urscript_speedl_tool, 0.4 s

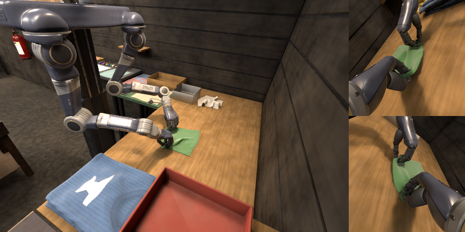R -28 645 671, 6 100 6, 72 -8 69, 3, tips 15 42 122, 21 59 125, 4 60 125, -13 54 121, -28 57 109. L 0 645 822, 5 99 -10, -45 11 88, 2, tips 16 -43 122, 21 -61 125, 4 -60 125, -12 -55 122, -28 -57 110. Base. Camera 1469, 3 55 83, 100 -5 0

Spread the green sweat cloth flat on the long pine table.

speedl(in_tool([0.000, -0.001, 0.006, -0.07, 0.00, 0.02]), a=5) # right
rq_move(190) # right
set_thumb([-0.004, -0.053, 0.012]) # right
set_index([0.001, 0.034, 0.005]) # right
set_middle([0.000, 0.023, 0.003]) # right
set_ring([0.000, 0.029, 0.000]) # right
set_little([0.000, 0.021, 0.000]) # right
speedl(in_tool([0.002, 0.003, 0.012, 0.01, 0.00, 0.00]), a=5) # left
rq_move(191) # left
set_thumb([-0.004, 0.050, 0.011]) # left
set_index([0.001, -0.032, 0.006]) # left
set_middle([0.000, -0.020, 0.006]) # left
set_ring([0.000, -0.022, 0.000]) # left
set_little([0.001, -0.020, 0.000]) # left
set_base([0.000, 0.000, 0.000])
